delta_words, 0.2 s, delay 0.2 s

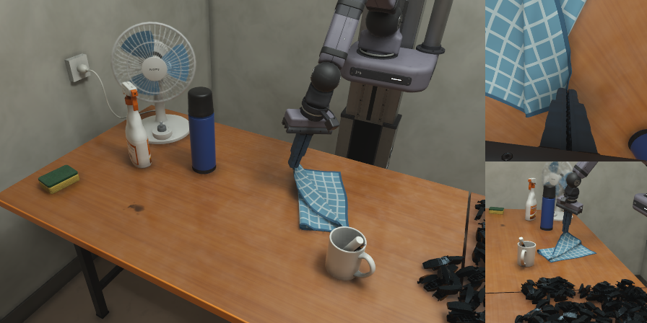R 151 615 920, -19 98 10, -96 -16 -24, 2. Camera 707, 0 56 83, 100 -1 0

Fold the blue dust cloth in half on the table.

R right 62 up 22 away 9 tipaway 7 ccw 13 tipleft 19 open 1
